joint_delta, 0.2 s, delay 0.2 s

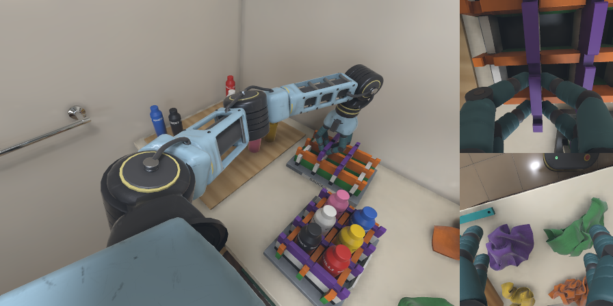R joints -8 126 23 119 -53 83 127, 379 -285 1163, 0 0 -100, 0 100 0, 112, tips 19 -66 131, 19 66 131, -19 66 131, -19 -66 131. L joints 76 38 -65 54 -110 97 -63, 598 352 995, -1 3 -100, 26 -97 -3, 5, tips 19 9 130, 19 -12 131, -19 -10 131, -19 11 130. Torso joints 751. Base. Head 62 45. Camera 92 72 1454, 33 62 -71, 88 -47 0

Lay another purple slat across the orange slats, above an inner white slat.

L492494494493494489500495t500471482i500544463m500542464r500460468 B500500500
